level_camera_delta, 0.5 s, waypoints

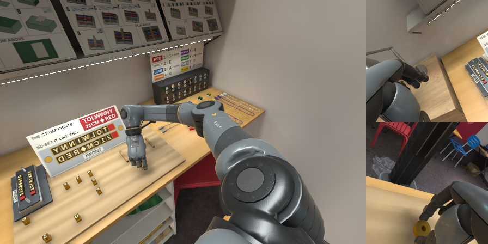R -170 577 456, 0 100 0, 20 0 -98, 12, tips 17 26 124, 25 64 125, 6 44 66, -13 41 59. L -534 192 79, 0 100 0, 78 0 -63, 96, tips 17 13 122, 29 -106 123, 6 -107 125, -18 -107 121. Base. Head -51 38. Camera 1494, 0 61 79, 100 0 0

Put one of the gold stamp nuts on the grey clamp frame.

R507441501500441500488t501509497i499491497m500501499r500501499 L500499499 B500500500 E501500
